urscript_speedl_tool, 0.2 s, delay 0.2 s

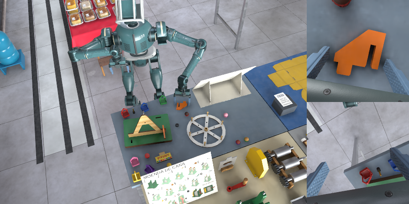R -372 1372 1356, 0 100 0, 100 0 7, 110. L 77 1616 1207, -6 94 -34, -99 0 17, 97. Base. Camera 1631, -7 79 61, 100 9 0

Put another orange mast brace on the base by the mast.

speedl(in_tool([0.000, 0.000, 0.000, 0.00, 0.00, 0.00]), a=5) # right
rq_move(0) # right
speedl(in_tool([-0.001, 0.001, 0.001, 0.00, 0.00, 0.00]), a=5) # left
rq_move(145) # left
set_base([0.000, 0.000, 0.00])
